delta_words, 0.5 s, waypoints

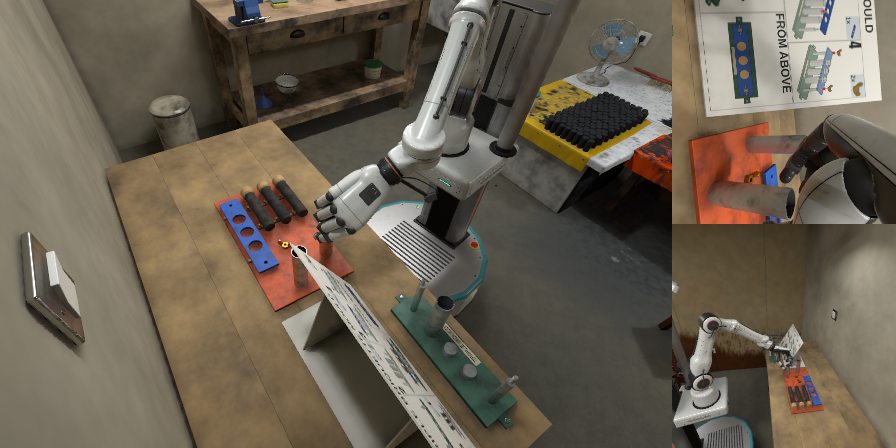R -1 661 600, -56 76 32, -49 0 -87, 32, tips 21 29 177, 21 104 178, 9 61 105, -14 57 94, -30 55 85. Base. Camera 782, 2 74 67, 100 -3 0

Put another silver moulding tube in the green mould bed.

R right 0 tipaway 0 close 11t500508500i500490500m500500500r500500500l500500500 B500500500
